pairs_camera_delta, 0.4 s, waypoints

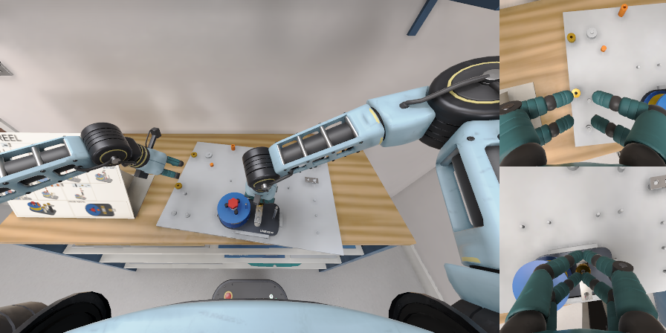R 38 91 541, 8 40 91, 96 22 -18, 0, tips 19 -6 130, 19 7 131, -19 5 130, -19 -9 130. L -264 8 550, 11 24 97, 97 20 -16, 21, tips 19 18 109, 19 -18 109, -19 -19 109, -19 19 109. Base. Head 0 52. Camera 582, 0 -62 -78

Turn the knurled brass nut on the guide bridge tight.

R: position x=-13 y=+2 z=-2 rotation rx=+0.0 ry=-36.9 rz=-46.2 thumb thumb_x=+0 thumb_y=+1 thumb_z=-1 index index_x=+0 index_y=-4 index_z=-2 middle middle_x=+0 middle_y=-3 middle_z=-1 ring ring_x=+0 ring_y=+3 ring_z=-1 | L: position x=+0 y=+0 z=+0 grip=+1 index index_x=+0 index_y=+0 index_z=-1 middle middle_x=+0 middle_y=+0 middle_z=+0 ring ring_x=+0 ring_y=+0 ring_z=+0 | base forward=+0 left=+0 turn_left=+0.0
